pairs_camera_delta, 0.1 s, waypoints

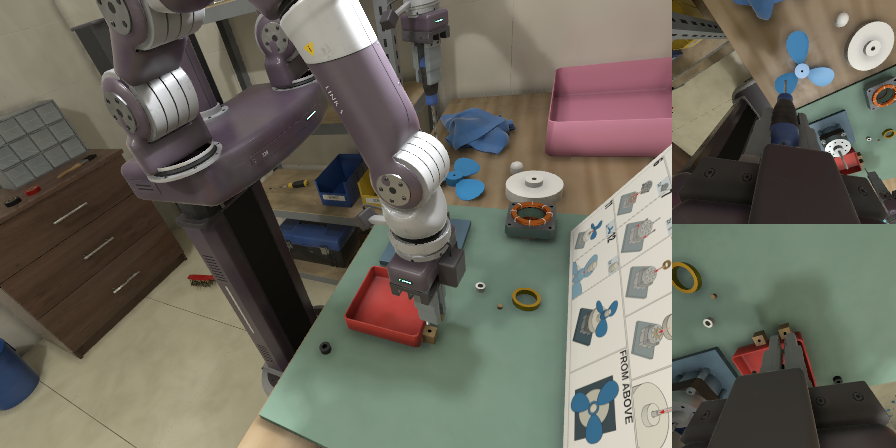R 133 117 501, 26 77 58, -55 61 -56, 8. L 197 -315 770, 23 79 57, 40 46 -79, 29. Base. Camera 497, -24 -79 -57

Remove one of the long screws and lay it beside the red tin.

R: position x=+1 y=+3 z=+2 grip=-8 | L: position x=+0 y=+0 z=+0 rotation rx=+0.2 ry=+0.2 rz=+0.1 grip=-29 | base forward=+0 left=+0 turn_left=+0.0
